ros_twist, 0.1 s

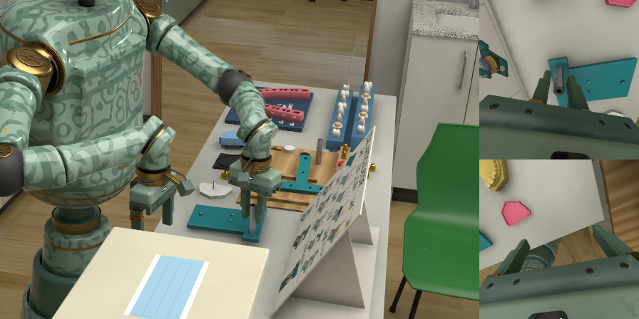R 381 -279 121, 0 0 -100, 0 -100 0, 110. L 500 -27 64, 0 0 -100, -99 16 0, 28. Base. Camera 1062 -1510 974, -34 83 -44, 92 40 4

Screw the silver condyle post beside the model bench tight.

right_twist: {linear: {x: 0.000, y: 0.000, z: 0.000}, angular: {x: 0.00, y: 0.00, z: 0.00}}
right_gripper: {position: 0.110}
left_twist: {linear: {x: 0.000, y: 0.001, z: 0.000}, angular: {x: -0.05, y: 0.00, z: 2.19}}
left_gripper: {position: 0.028}
cmd_vel: {linear: {x: 0.000, y: 0.000}, angular: {z: 0.00}}
